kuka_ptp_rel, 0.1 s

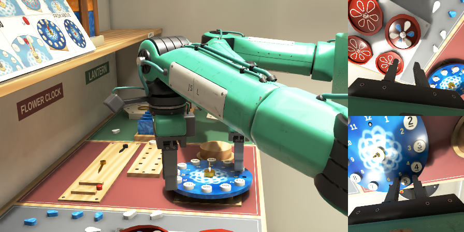R joints 97 9 -92 115 -84 86 -75, 392 68 56, 0 0 -100, 0 -100 0, 30. L joints 100 66 -86 113 99 -101 -116, 508 352 137, 0 0 -100, 28 -96 0, 36. Torso joints 483. Base. Camera 381 1021 435, 17 -95 -26, -99 -16 -3

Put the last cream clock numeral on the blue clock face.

R: PTP_REL {A1 -0.08, A2 2.35, A3 0.02, A4 -0.28, A5 0.01, A6 0.33, A7 -2.60}
L: PTP_REL {A1 0.01, A2 -0.07, A3 -0.01, A4 -0.02, A5 0.00, A6 -0.02, A7 0.05}
